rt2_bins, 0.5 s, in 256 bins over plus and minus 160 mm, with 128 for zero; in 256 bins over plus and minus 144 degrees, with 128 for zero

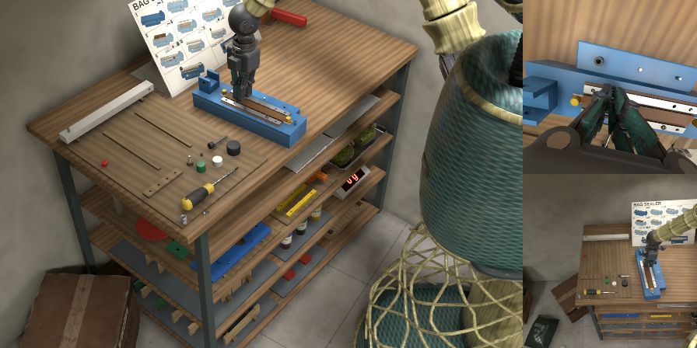R 630 -424 81, 4 5 -100, -77 63 0, 7. Base. Camera 601 1131 1276, -1 -71 -70, -100 1 0

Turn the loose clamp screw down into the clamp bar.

0 130 121 128 128 128 72 254 128 128 128
